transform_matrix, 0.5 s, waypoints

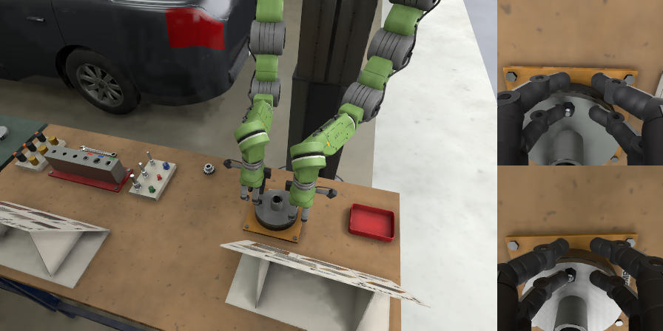R 517 -145 66, 1 0 -100, -100 1 -1, 19, tips 18 -17 146, 18 17 147, -18 17 147, -18 -20 147. L 544 6 64, -1 0 -100, 100 -1 -1, 19, tips 18 18 147, 18 -17 147, -18 -22 147, -18 17 146. Base. Camera 1067 32 885, -61 -21 -76, -28 96 -4
right matrix: -0.010 -1.000 0.009 0.517 -1.000 0.010 0.001 -0.145 -0.001 -0.009 -1.000 0.066; gripper: 0.019; thumb: 0.018 -0.017 0.146; index: 0.018 0.017 0.147; middle: -0.018 0.017 0.147; ring: -0.018 -0.020 0.147
left matrix: 0.011 1.000 -0.009 0.544 1.000 -0.011 0.003 0.006 0.003 -0.009 -1.000 0.064; gripper: 0.019; thumb: 0.018 0.018 0.147; index: 0.018 -0.017 0.147; middle: -0.018 -0.022 0.147; ring: -0.018 0.017 0.146
base: 0.000 0.000 0.000

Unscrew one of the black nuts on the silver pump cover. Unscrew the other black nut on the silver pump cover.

right matrix: -0.006 -1.000 -0.002 0.539 -1.000 0.006 0.001 -0.151 -0.001 0.002 -1.000 0.064; thumb: 0.018 -0.018 0.146; index: 0.018 0.017 0.146; middle: -0.018 0.017 0.146; ring: -0.018 -0.018 0.147
left matrix: 0.003 1.000 0.002 0.520 1.000 -0.003 0.000 0.013 0.000 0.002 -1.000 0.065; index: 0.018 -0.017 0.146; middle: -0.018 -0.017 0.146; ring: -0.018 0.016 0.146
base: 0.000 0.001 0.001
